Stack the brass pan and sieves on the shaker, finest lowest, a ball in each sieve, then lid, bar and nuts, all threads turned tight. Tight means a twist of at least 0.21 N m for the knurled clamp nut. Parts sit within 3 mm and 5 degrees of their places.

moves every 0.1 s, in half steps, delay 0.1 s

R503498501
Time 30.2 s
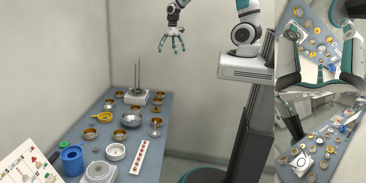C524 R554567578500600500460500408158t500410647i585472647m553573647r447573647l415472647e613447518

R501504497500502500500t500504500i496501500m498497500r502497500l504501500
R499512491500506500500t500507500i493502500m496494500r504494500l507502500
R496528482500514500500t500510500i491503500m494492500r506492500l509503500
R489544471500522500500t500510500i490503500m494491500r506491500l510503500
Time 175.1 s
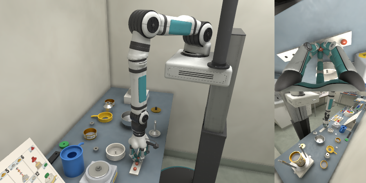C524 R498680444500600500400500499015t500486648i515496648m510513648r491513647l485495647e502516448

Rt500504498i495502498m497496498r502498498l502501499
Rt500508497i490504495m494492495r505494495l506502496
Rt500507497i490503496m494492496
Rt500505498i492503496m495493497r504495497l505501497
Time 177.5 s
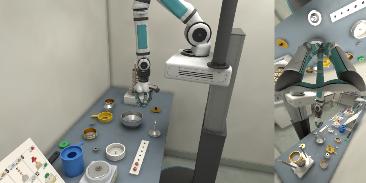C524 R506635510500600499400500509012t500487647i514496648m508512648r491511647l488496646e508470511

R520472608500504500500
R521474607500504500500
R521474607500506500500
R522472608
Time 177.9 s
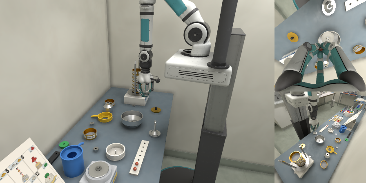C524 R510629533501600500401501512012t500487647i514495648m509512648r492511647l488496646e519465529

R523470610501504502500
R528472610501506502500
R529474609502506499500
R528474607502504499500
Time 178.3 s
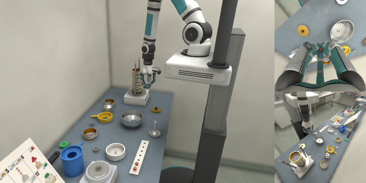C524 R516623559500600499401500517012t500487647i514495648m509512648r492511647l488496646e535461542

R530472606502504499500
R530472606502506499500i492504496r505494496
R530474606
R531474603500504500500
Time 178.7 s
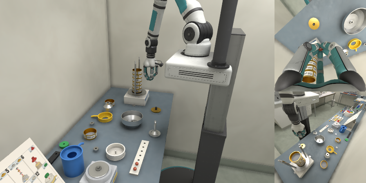C524 R521618580500600500402500520012t500487647i514495648m509512648r492511647l488496646e542461547

R530474602500506500500
R526476595
R518478586502504499500
R498480577
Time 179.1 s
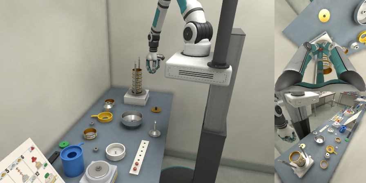C524 R528612602500600499403500523012t500487647i514496648m509512648r492511647l488496646e549463553

R474484568503504501500
R450492552
R432496538
R418500527
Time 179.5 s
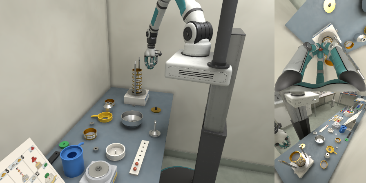C524 R523610617500600500403500525012t500487647i514496648m509512648r492511647l488496646e548468558

R413502523
R423502517
R442504512
R463518509
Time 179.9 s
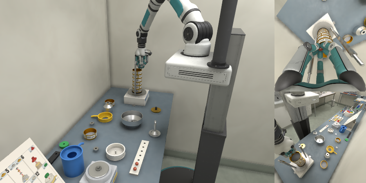C524 R505610622500600500403500525012t500487647i514496648m509512648r492511647l488496646e539474560

R479532504
R491534501
R497526499i491504495l504501498
R502514499
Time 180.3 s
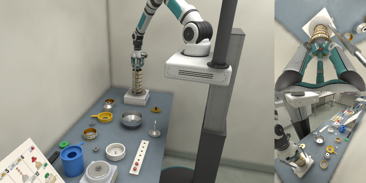C524 R499616624500600500403500525012t500487647i514496648m509512648r492511647l488496646e535480563

hold
Rt500505498i493504496m496493496r504495497l503501499
hold
R501498497
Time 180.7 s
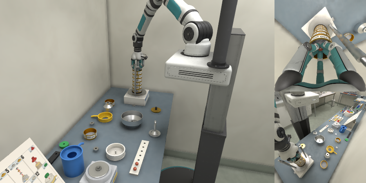C524 R499618624500600500403500525012t500487647i514496648m509512648r491511647l487496646e535481564

Ri492504496
R500498496
R501498494
hold
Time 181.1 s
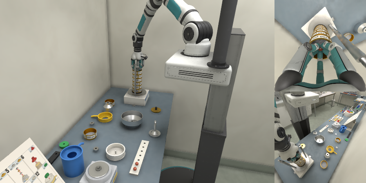C524 R499618624500600500403500525012t500487648i514496648m509512648r491511647l487496647e534481563

hold
hold
R501496497t500503499i496502498m498496498r503498498l502501499
R501494497t500501500i499500500m500499500r501500500l501500500
R501492497t500499500i501500500m500501500r500501500l499500500
